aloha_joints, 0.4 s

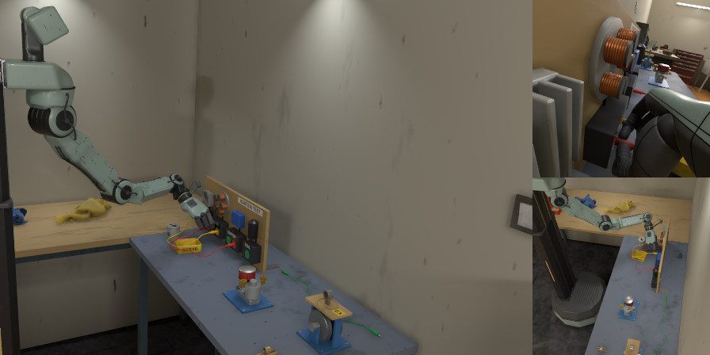R joints -28 37 53 -52 -94 126, 734 134 54, 43 -16 -89, -4 -99 16, 0, tips 19 44 128, 24 68 132, 8 54 76, -13 51 68. Torso joints 655. Base. Camera -208 -1762 830, 52 82 -24, 85 -52 7
[-0.491, 0.651, 0.917, -0.905, -1.632, 2.196, 0.00, 0.019, 0.044, 0.128, 0.024, 0.068, 0.132, 0.008, 0.054, 0.076, -0.013, 0.051, 0.068, 0.655, 0.000, 0.000, 0.000]

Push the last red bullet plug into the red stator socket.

[-0.492, 0.648, 0.921, -0.905, -1.631, 2.195, 0.02, 0.019, 0.039, 0.128, 0.024, 0.072, 0.132, 0.008, 0.054, 0.076, -0.013, 0.051, 0.068, 0.655, 0.000, 0.000, 0.000]
